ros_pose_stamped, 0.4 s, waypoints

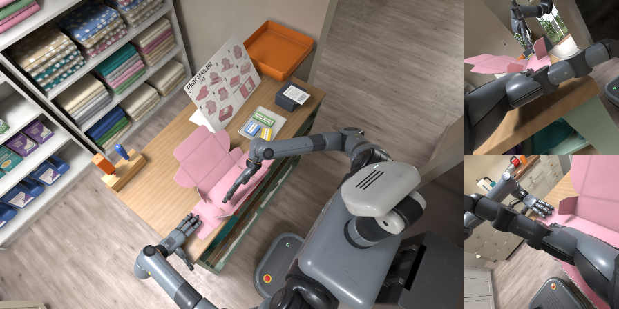R 376 -23 948, -72 54 -44, 70 60 -39, 96, tips 124 2 32, 33 142 97, 6 153 102, -22 144 97. L 517 236 823, 1 -31 -95, 1 95 -31, 96, tips 124 -1 32, 34 -145 94, 6 -153 101, -22 -144 97. Base. Camera 181 250 1970, 32 -35 -88, -80 -59 -6
right_pose: {position: {x: 0.3763, y: -0.0229, z: 0.9479}, orientation: {x: -0.444, y: -0.724, z: -0.050, w: 0.525}}
right_gripper: {position: 0.0960}
right_thumb: {thumb_x: 0.1241, thumb_y: 0.0020, thumb_z: 0.0324}
right_index: {index_x: 0.0333, index_y: 0.1424, index_z: 0.0969}
right_middle: {middle_x: 0.0056, middle_y: 0.1526, middle_z: 0.1017}
right_ring: {ring_x: -0.0219, ring_y: 0.1443, ring_z: 0.0972}
left_pose: {position: {x: 0.5172, y: 0.2357, z: 0.8235}, orientation: {x: 0.007, y: 0.987, z: -0.159, w: 0.005}}
left_gripper: {position: 0.0960}
left_thumb: {thumb_x: 0.1239, thumb_y: -0.0011, thumb_z: 0.0320}
left_index: {index_x: 0.0336, index_y: -0.1452, index_z: 0.0938}
left_middle: {middle_x: 0.0056, middle_y: -0.1526, middle_z: 0.1013}
left_ring: {ring_x: -0.0219, ring_y: -0.1444, ring_z: 0.0972}
base: {forward: 0.0000, left: 0.0000, turn_left: 0.000}

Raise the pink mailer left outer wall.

right_pose: {position: {x: 0.3762, y: -0.0227, z: 0.9476}, orientation: {x: -0.444, y: -0.724, z: -0.050, w: 0.525}}
right_thumb: {thumb_x: 0.1239, thumb_y: 0.0006, thumb_z: 0.0312}
right_index: {index_x: 0.0331, index_y: 0.1423, index_z: 0.0971}
right_ring: {ring_x: -0.0221, ring_y: 0.1439, ring_z: 0.0972}
left_pose: {position: {x: 0.5095, y: 0.2431, z: 0.8100}, orientation: {x: 0.000, y: 0.987, z: -0.159, w: 0.007}}
left_thumb: {thumb_x: 0.1241, thumb_y: -0.0007, thumb_z: 0.0320}
left_index: {index_x: 0.0337, index_y: -0.1465, index_z: 0.0919}
left_middle: {middle_x: 0.0056, middle_y: -0.1519, middle_z: 0.1035}
left_ring: {ring_x: -0.0221, ring_y: -0.1469, ring_z: 0.0939}
